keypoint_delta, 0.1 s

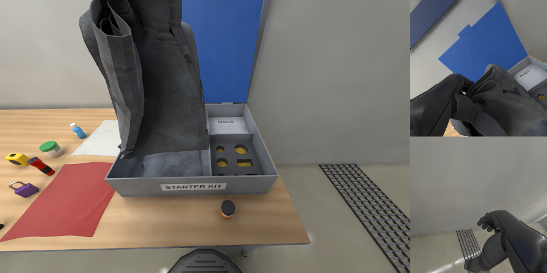R 527 191 271, 20 95 24, 62 -31 73, 78, tips 15 0 124, 21 93 126, 4 93 125, -13 93 122, -27 92 108. L -117 29 286, 0 98 18, -1 18 -98, 6, tips 22 -44 122, 20 -67 126, 4 -61 126, -12 -56 122, -28 -57 110. Base. Head 0 38. Camera 523, 0 69 72, 100 0 0

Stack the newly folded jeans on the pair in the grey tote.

R501500500500501499500501499t500500500i500500500m500500500r500500500l499503499 L492506496499498505499500494t501463474i500532486m501515492r500502500l500500500 B500500500 E500500
